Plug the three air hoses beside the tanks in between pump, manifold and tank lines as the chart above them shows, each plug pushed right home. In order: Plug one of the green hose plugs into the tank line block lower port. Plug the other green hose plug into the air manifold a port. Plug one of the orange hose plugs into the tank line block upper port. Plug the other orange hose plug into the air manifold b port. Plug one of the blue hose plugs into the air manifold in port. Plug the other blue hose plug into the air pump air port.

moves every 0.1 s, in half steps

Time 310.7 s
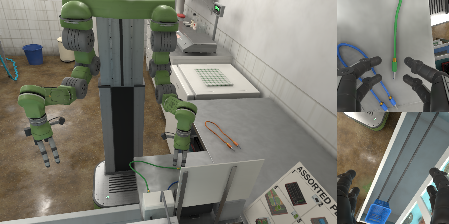C533 R391673435500600501561500421126t518426647i518574647m482574647r482426647e401638506 L528688450500600500509500600039t519528646i518472646m482472646r482528647e509646521

Le501500502
hold
hold
L499514502t500498500i500502500m500502500r500497500
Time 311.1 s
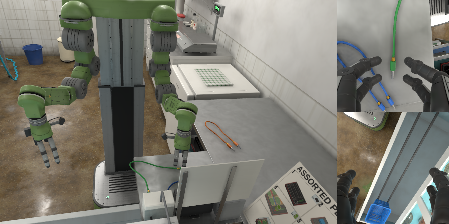C533 R391673435500600501561500421126t518426647i518574647m482574647r482426647e401638506 L529689450500600500508500600039t519527646i518472646m482472646r482528647e509646522

L499530502t500495500i500504500m500504500r500495500
L497548503i500504500m500504500r500495500
L497558503501502502500t500496500i500504500m500504500r500495500
L497548505t500496500i500504500m500504500r500495500
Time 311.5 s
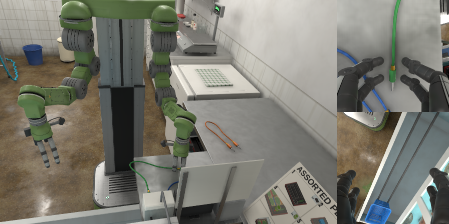C533 R391673435500600501561500421126t518426647i518574647m482574647r482426647e401638506 L528698450500600501509499600030t519522646i518476646m482476646r482522647e509651523

L501528502t500496500i500504500m500504500r500495500
L501514502t500496500i500504500m500504500r500495500
Lt500496500i500504500m500504500r500495500
Lt500496500i500504500m500504500r500495500
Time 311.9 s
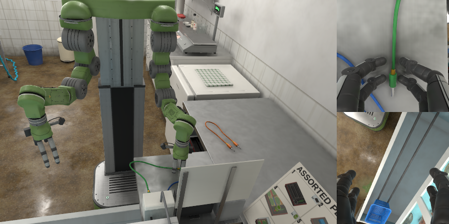C533 R391673435500600501561500421126t518426647i518574647m482574647r482426647e401638506 L528702450500600501509499600019t519517646i518482646m482481646r482516646e509652523

Lt500496500i500504500m500504500r500495500
Lt500496500i500504500m500504500r500495500
Lt500496500i500504500m500504500r500496500
Lt500496500i500504500m500501500r500501500
